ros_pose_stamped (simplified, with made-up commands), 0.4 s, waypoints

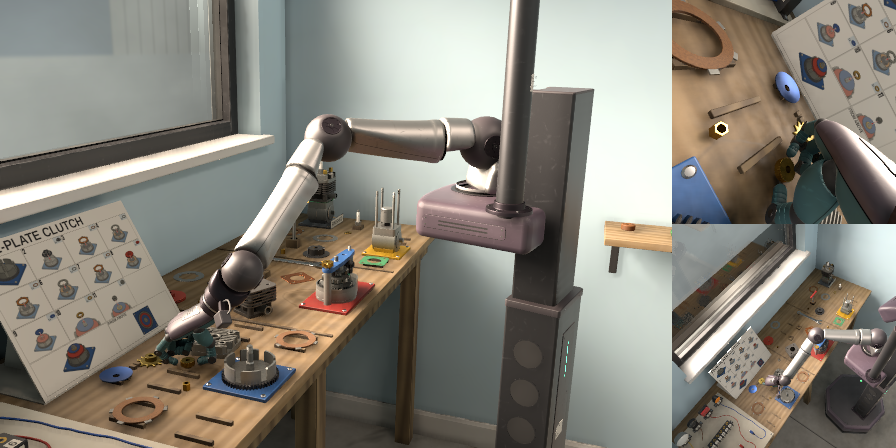R 414 571 1, 13 -16 -98, 79 61 0, 22, tips 16 22 106, 17 73 107, 6 44 74, -10 40 66, -21 39 60. Base. Camera -512 1399 618, 55 -79 -26, -82 -57 1
pose: {position: {x: 0.4137, y: 0.5707, z: 0.0012}, orientation: {x: 0.438, y: 0.893, z: -0.046, w: 0.094}}
gripper: {position: 0.0217}
thumb: {thumb_x: 0.0164, thumb_y: 0.0216, thumb_z: 0.1061}
index: {index_x: 0.0168, index_y: 0.0729, index_z: 0.1073}
middle: {middle_x: 0.0062, middle_y: 0.0436, middle_z: 0.0744}
ring: {ring_x: -0.0100, ring_y: 0.0400, ring_z: 0.0661}
little: {little_x: -0.0210, little_y: 0.0391, little_z: 0.0597}
base: {forward: 0.0000, left: 0.0000, turn_left: 0.000}

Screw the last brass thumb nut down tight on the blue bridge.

pose: {position: {x: 0.4137, y: 0.5705, z: 0.0011}, orientation: {x: 0.434, y: 0.895, z: -0.043, w: 0.095}}
gripper: {position: 0.0143}
thumb: {thumb_x: 0.0174, thumb_y: 0.0266, thumb_z: 0.1061}
index: {index_x: 0.0169, index_y: 0.0662, index_z: 0.1074}
middle: {middle_x: 0.0062, middle_y: 0.0435, middle_z: 0.0732}
ring: {ring_x: -0.0101, ring_y: 0.0399, ring_z: 0.0661}
little: {little_x: -0.0207, little_y: 0.0392, little_z: 0.0597}
base: {forward: 0.0001, left: -0.0003, turn_left: 0.000}
